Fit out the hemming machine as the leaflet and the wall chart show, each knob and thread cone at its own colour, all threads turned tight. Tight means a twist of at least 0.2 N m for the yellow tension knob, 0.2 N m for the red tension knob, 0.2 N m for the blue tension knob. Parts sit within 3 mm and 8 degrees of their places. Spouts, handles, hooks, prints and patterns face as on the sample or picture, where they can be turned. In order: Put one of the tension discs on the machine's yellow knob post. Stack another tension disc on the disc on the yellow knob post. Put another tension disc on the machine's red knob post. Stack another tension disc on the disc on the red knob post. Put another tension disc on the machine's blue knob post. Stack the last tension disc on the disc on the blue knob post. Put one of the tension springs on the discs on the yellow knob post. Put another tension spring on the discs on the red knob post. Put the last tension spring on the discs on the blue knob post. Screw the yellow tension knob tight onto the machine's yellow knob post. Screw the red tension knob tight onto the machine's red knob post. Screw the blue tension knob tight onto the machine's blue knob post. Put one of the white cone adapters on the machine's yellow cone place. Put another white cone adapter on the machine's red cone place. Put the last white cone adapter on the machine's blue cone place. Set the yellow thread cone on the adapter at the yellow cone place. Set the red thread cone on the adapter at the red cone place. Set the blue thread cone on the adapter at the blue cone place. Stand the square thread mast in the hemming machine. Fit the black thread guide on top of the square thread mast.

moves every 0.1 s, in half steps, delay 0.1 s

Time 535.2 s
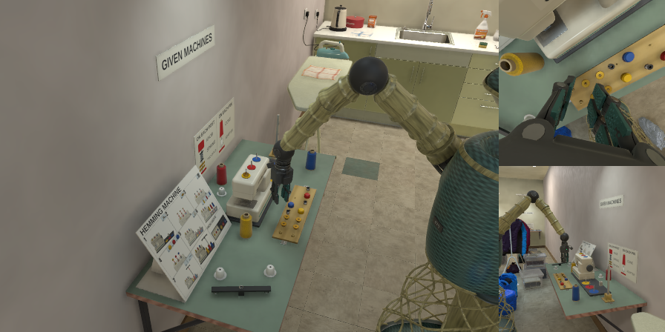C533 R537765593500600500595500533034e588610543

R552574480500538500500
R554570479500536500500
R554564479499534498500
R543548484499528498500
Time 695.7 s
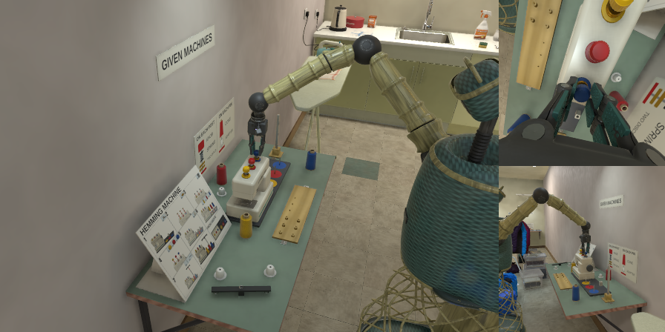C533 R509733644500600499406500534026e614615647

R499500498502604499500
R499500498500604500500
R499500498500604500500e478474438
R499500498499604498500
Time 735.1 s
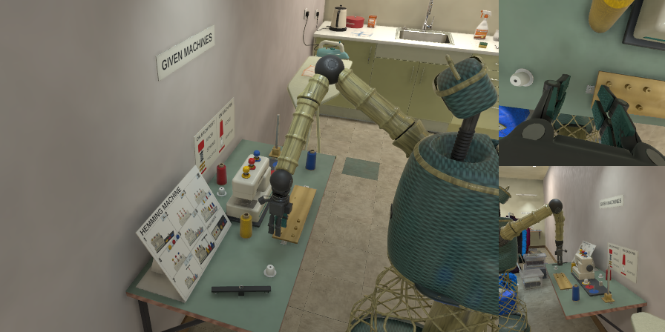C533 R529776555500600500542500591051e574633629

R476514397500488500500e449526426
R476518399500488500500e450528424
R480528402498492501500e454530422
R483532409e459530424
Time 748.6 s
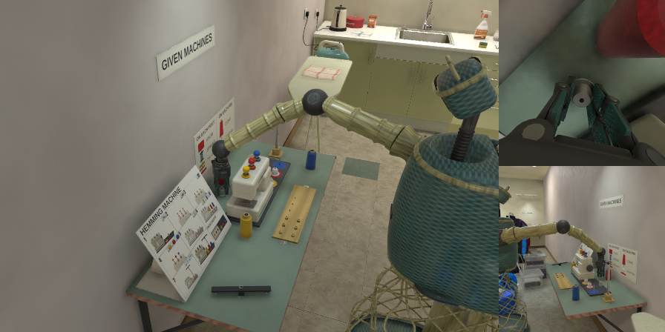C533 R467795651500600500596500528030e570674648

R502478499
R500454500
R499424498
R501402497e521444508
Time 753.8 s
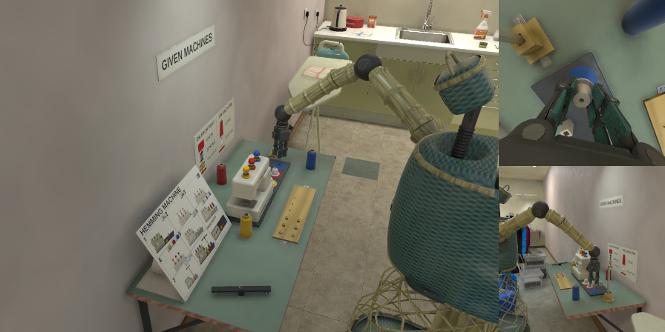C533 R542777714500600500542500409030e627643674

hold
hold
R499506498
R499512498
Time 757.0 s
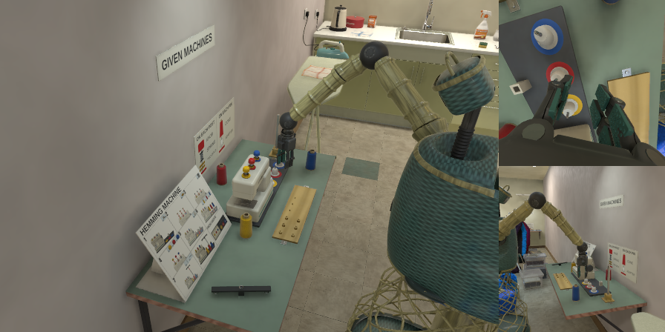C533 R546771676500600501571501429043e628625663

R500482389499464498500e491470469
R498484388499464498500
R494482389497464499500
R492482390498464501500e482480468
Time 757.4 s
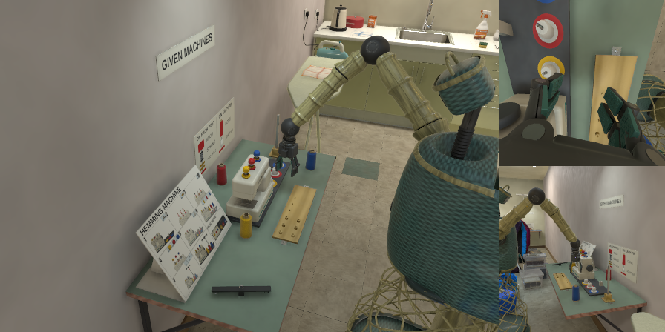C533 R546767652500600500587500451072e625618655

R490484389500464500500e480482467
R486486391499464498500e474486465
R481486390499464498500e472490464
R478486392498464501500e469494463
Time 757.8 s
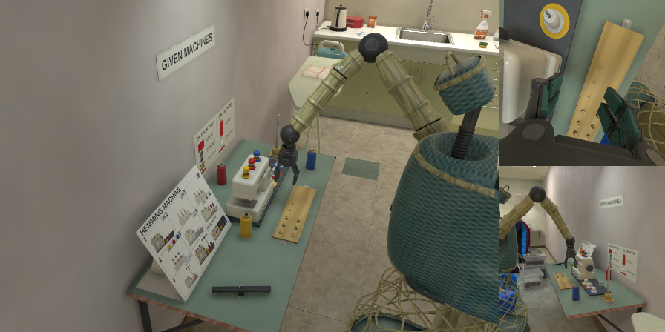C533 R543764628500600501597500477072e619614646

R473488392498464501500e465498463
R466490395498464501500e458504463
R458492396500464500500e455512465
R452494399500464500500e452520464
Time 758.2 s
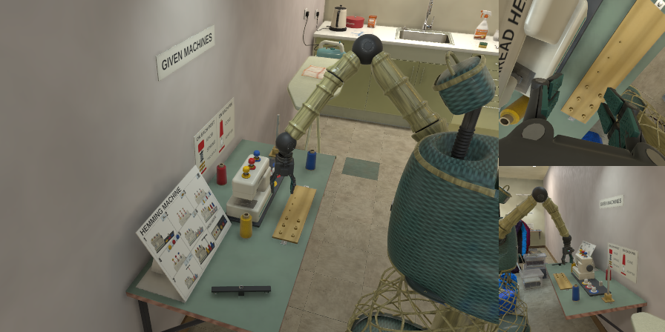C533 R535761605500600501600500504072e610614638

R444498404497464499500e448526466
R434500411498464501500e443534468
R425508421498466501500e440544471
R414512432500466500500e439556474
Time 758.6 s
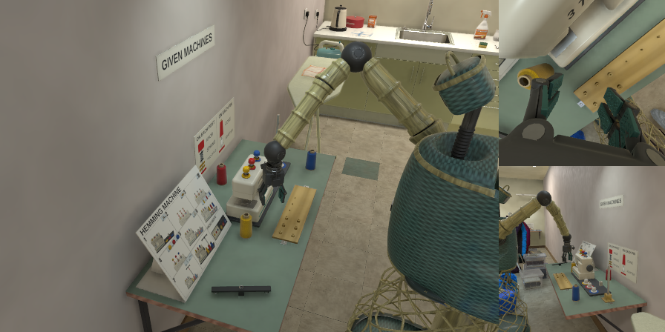C533 R521761586500600500595500531072e597621630

R405516451500464500500
R406522468498466501500
R422522486499474503500
R446516497499482503500
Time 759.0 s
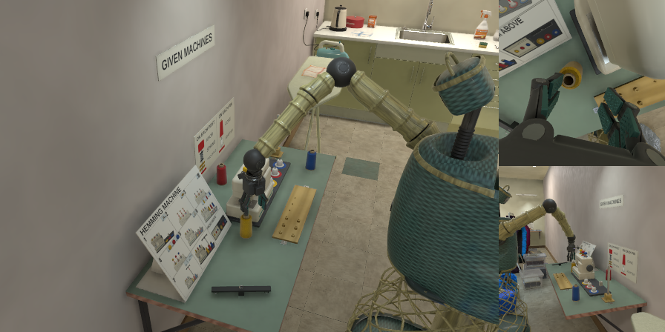C533 R502766578501600500585499552072e585635626

R472506501
R492502501501498502500
Re500502504
hold
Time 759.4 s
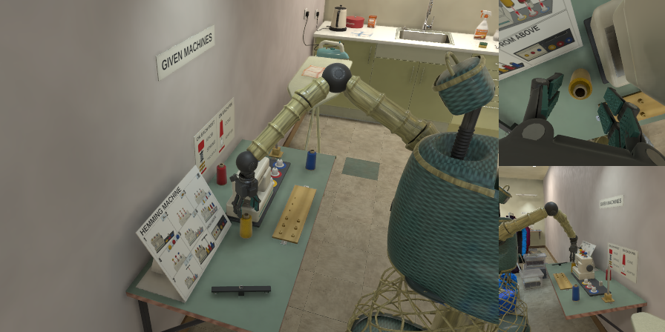C533 R498767578500600500583500556072e584638626

hold
hold
hold
R503508497
R503520492
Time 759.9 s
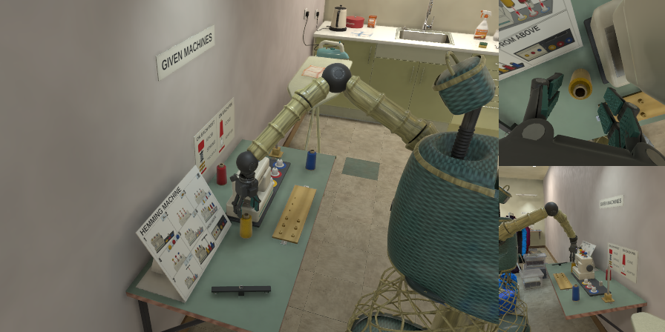C533 R498767578500600500583500556072e583639626

R501532493
R500540496
R500544500
R501542502e487526501
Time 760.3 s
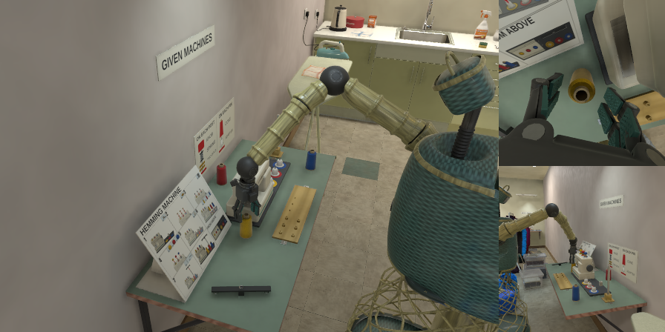C533 R499774577500600500583500556072e580642624

R500530500
R500514500
hold
hold
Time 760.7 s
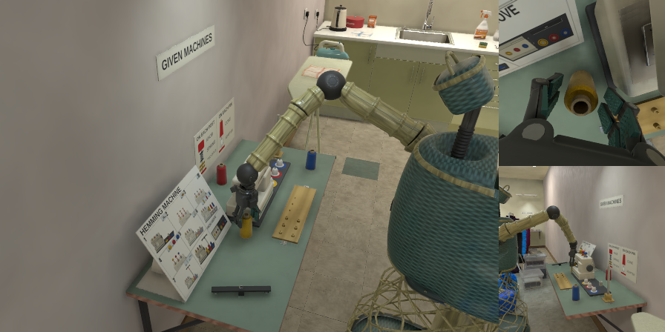C533 R499780577500600500583500556072e579645624

R500500500500500500470
hold
hold
hold
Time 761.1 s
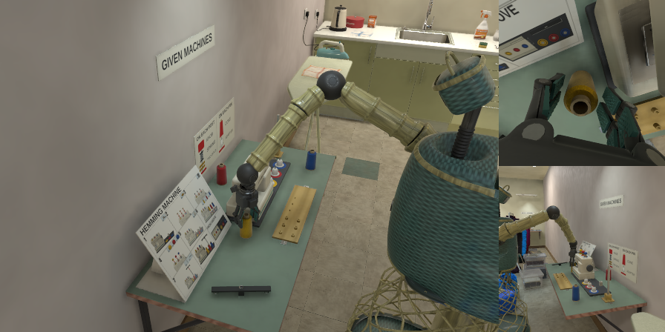C533 R499780577500600500583500556049e579645624

hold
hold
R499488498500498500494
R501468497500496500500
R507442497500492500500
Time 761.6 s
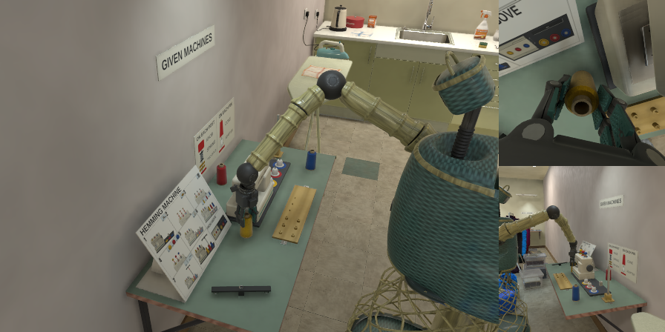C533 R499778577500600500582500557048e579645624

R522420495500484500500e533454516
R538414503500480500500e548446530
R555420518500478500500e557446541
R566436537500478500500e564452553
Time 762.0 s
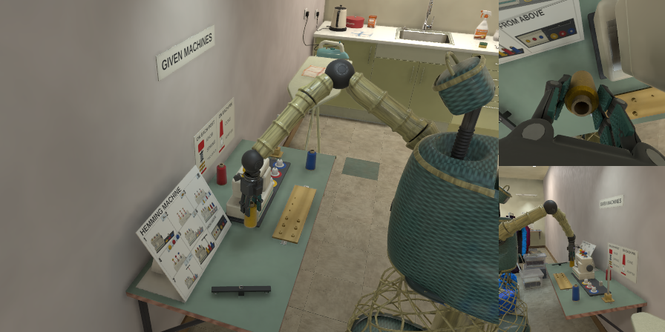C533 R506760578499600500574500568048e590632630

R569452555499478498500e569462564
R565464570499476498500e571476570
R561474581501476497500e570486572
R555480587501478497500e570494572
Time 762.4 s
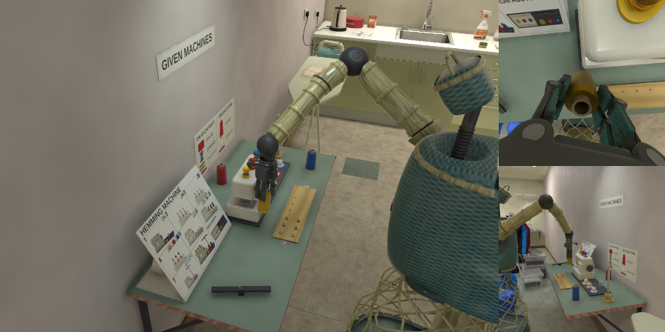C533 R521751592499600500561500579048e605625644

R550484592502478499500e570500572
R545488596500478500500e571506570
R540492598500476500500e570512566
R535496598501478497500e565518561
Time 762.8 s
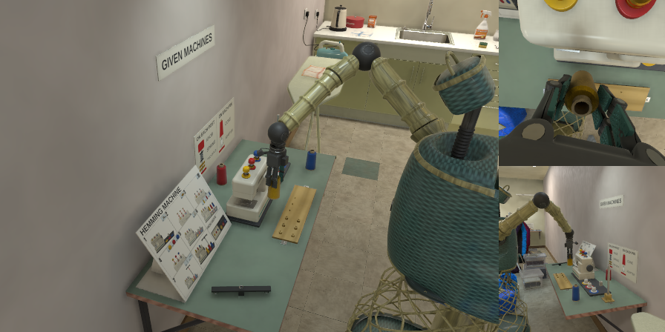C533 R531749613499600499546501589048e621626660

R531498598502478499500e562522558
R525500600502478499500e560524555
R522504602502478499500e556526550
R517508601500478500500e550530546
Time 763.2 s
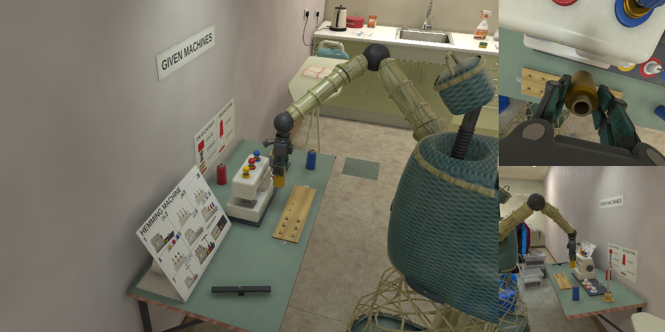C533 R537749635500600500531500595048e635632672

R511510602500476500500e543532540
R501516600502476499500e532536534
R491522600502478499500e517540530
R476530591502478499500e499542522
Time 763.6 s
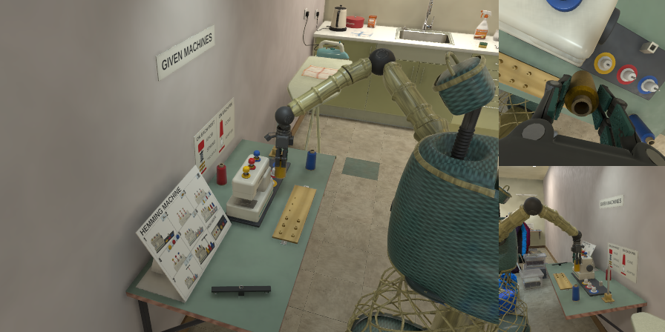C533 R537753657500600499513500599048e642640681

R459538576501478502500e478546514
R454540555501482502500e467540503
R458532529503488501500e464532498
R471518508503492501500e474520496
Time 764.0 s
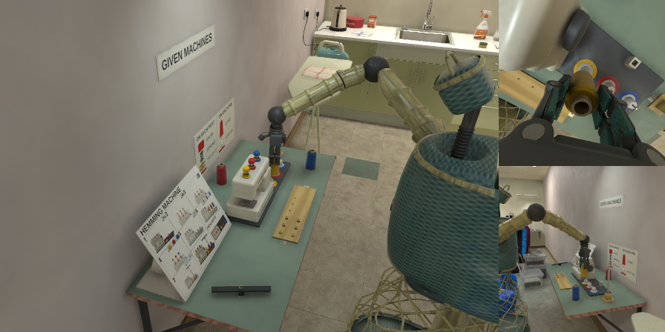C533 R529761670501600499500501600048e636649682

R485504500e488506497
R497500497
hold
hold
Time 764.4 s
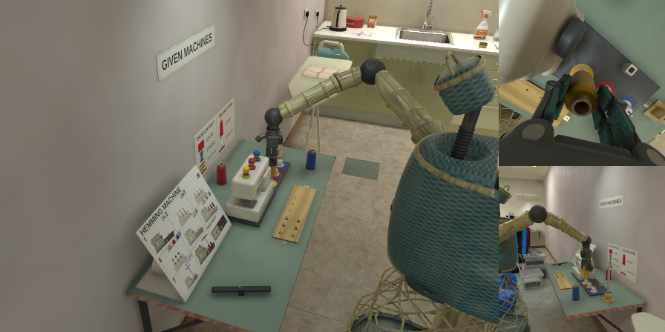C533 R527762670500600500498500600048e635650682

hold
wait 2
R498498496
hold
hold
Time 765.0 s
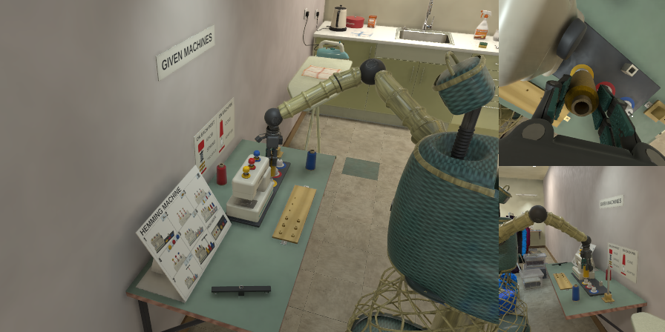C533 R527762670500600500498500600048e634650682

hold
R501506502
R501512502
R502516499
R499518498
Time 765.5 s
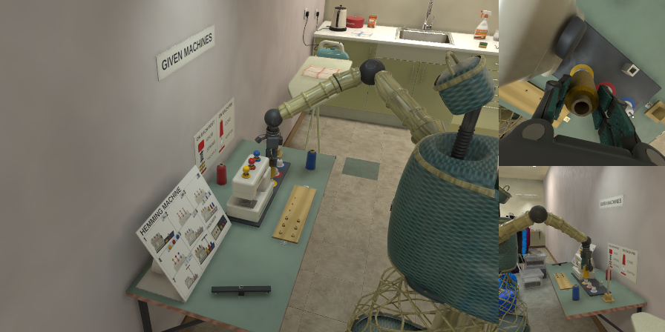C533 R527764670500600500498500600048e634651682

R499532498
R500546500
R500546500e489526505
R500534500
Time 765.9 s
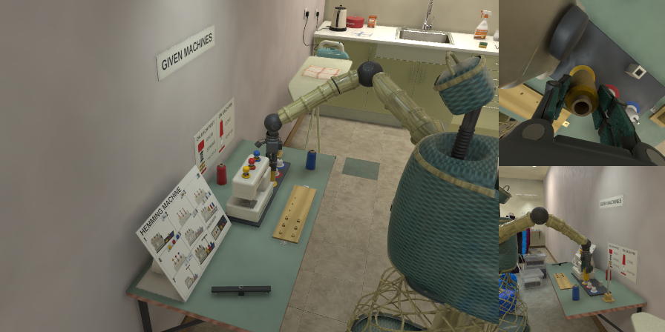C533 R527772670500600500498500600048e631655682

R502518499
hold
hold
hold
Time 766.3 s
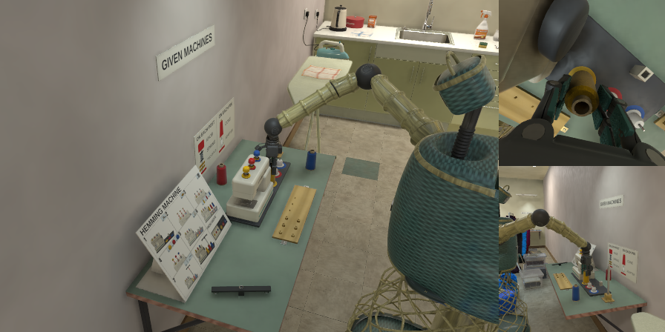C533 R527774670500600500498500600048e631656682

R500502500500500500513
R500500500
R499496498
R501488497
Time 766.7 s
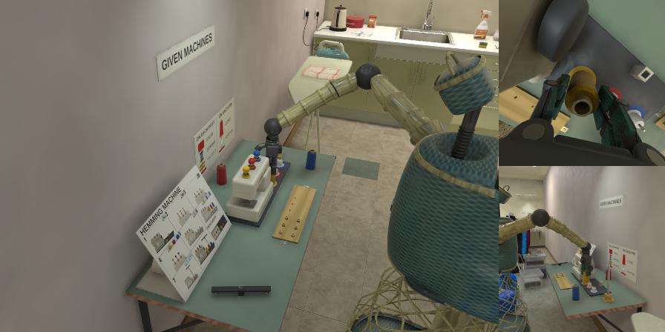C533 R527775670500600500498500600061e631656682

R501470497
R502454499
R500442500e518480501
R498438505
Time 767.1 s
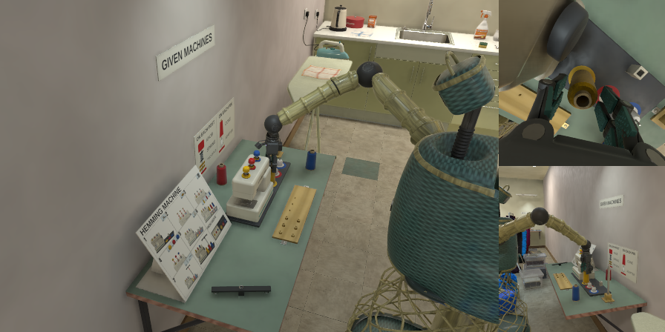C533 R527767670500600500498500600061e633652682

R488452523500504500500
R473470538500508500511
R445488545499510498500
R420494547500512500500e437530479
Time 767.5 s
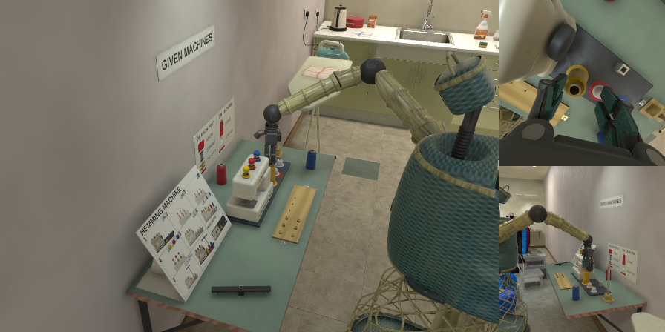C533 R523758676500600500502500600068e631651680

R404500535500514500500e422538470
R397508518500514500500e408542459
R393512504503514501500e403546450
R393516494503514501500
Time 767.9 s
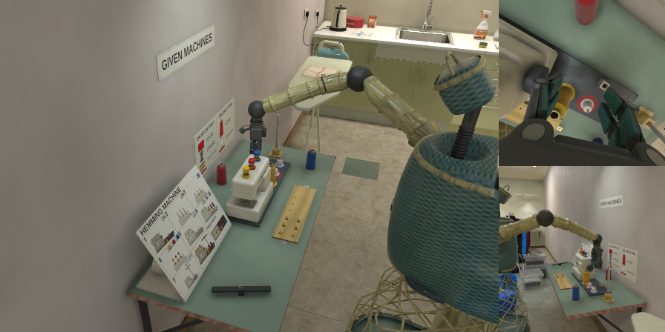C533 R502759683501600499512501599072e612660672

R394518487501514502500
R394520482501514502500
R398522476503512501500
R406524473503512501500
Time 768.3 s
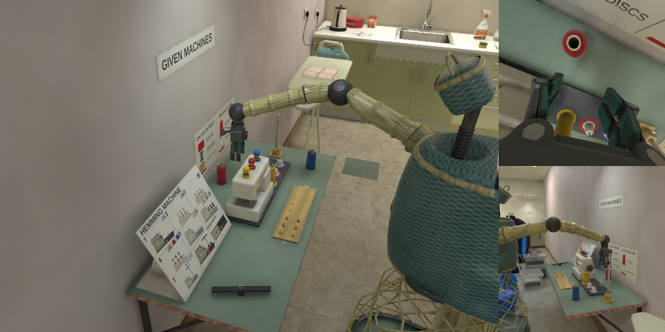C533 R480763680501600499523501597072e591674656

R424520476501510502500
R447516483502508504500
R473508492
hold
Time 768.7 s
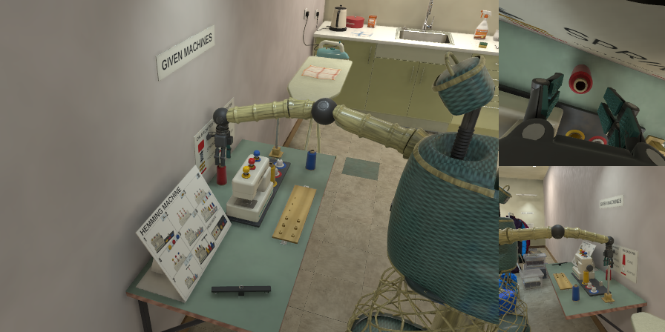C533 R466767676500600499529501596072e579685644

hold
hold
hold
hold
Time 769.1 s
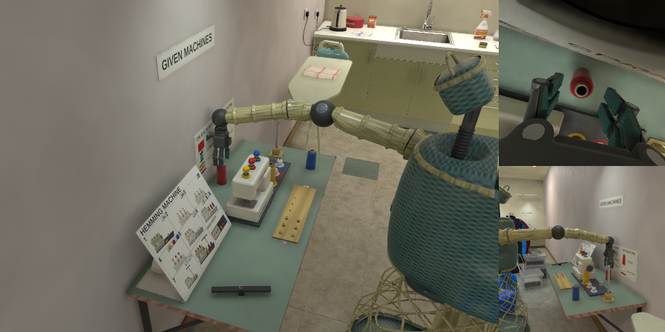C533 R465767676500600500529500596072e579685644

R503500501
hold
hold
hold
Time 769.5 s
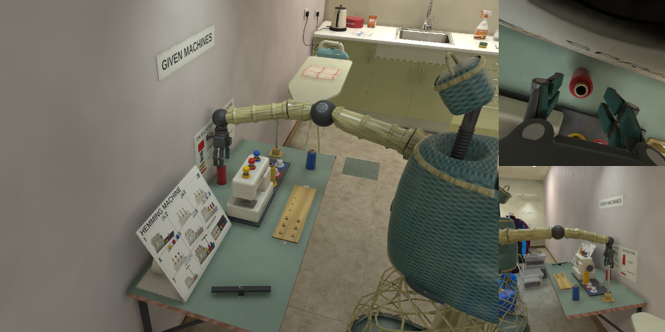C533 R465767676499600500529500596072e579685644

R499524498
R501548497
R501560497499500498500
R499552498e495540493
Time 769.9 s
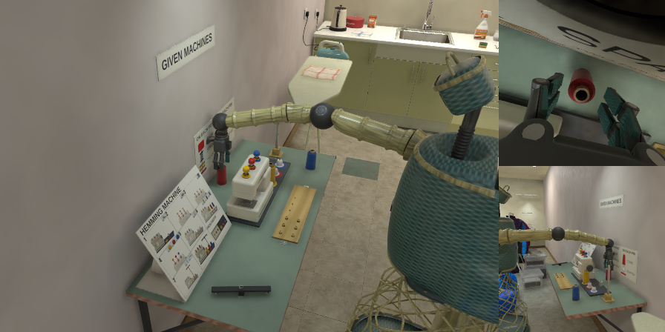C533 R466776676500600500529500596072e578690643

R499534498e498528496
R500514500e500514500
R500502500
hold
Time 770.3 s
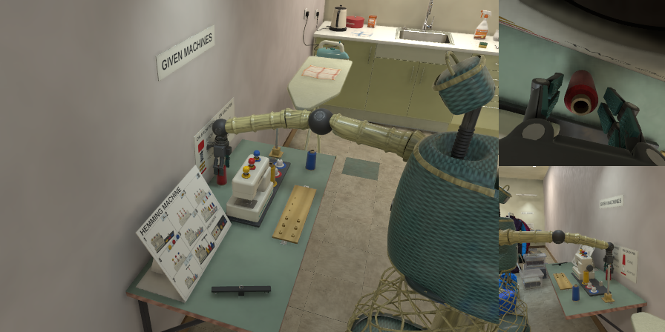C533 R466780676500600500529500596072e578694643

hold
R500498500500500500470
hold
hold
hold
